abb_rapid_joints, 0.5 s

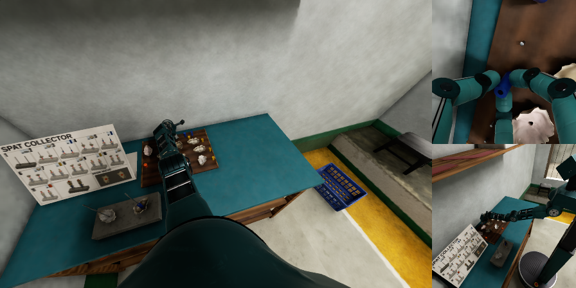R joints -21 56 28 -33 -28 -133, 752 219 36, 36 12 -93, -93 5 -35, 13, tips 0 -14 153, 13 8 153, -12 7 153. Torso joints 655. Base. Camera 107 -7 706, 64 -6 -77, -10 -100 0
MoveAbsJ [-20.6,55.8,28.3,-32.9,-28.1,-133.5], vmax, fine, tool0;
g_MoveTo 12.6;
Set_thumb [0.0,-13.9,152.7];
Set_index [13.5,7.8,152.8];
Set_middle [-12.4,7.1,153.2];
Set_torso [654.9];
Set_base [0.0,0.0,0.0];

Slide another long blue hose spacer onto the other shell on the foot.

MoveAbsJ [-20.5,53.5,41.1,-24.9,-37.4,-142.9], vmax, fine, tool0;
g_MoveTo 0.0;
Set_thumb [0.0,3.2,143.8];
Set_index [-7.4,-4.7,139.0];
Set_middle [9.6,-5.4,139.1];
Set_base [-0.1,0.0,0.0];
